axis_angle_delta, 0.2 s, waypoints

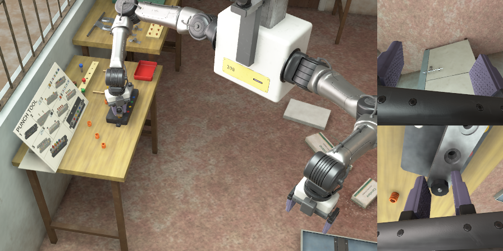R 336 -454 72, 0 0 -100, -87 49 0, 31. L 577 511 436, 0 0 -100, 0 100 0, 94. Base. Camera 1327 685 1428, -57 -44 -70, -62 78 2

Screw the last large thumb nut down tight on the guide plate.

right position: 0.0 0.0 0.0; rotation: 0.00 0.00 1.00 24.0
left position: 0.0 0.0 0.0
base: 0.0 0.0 0.0
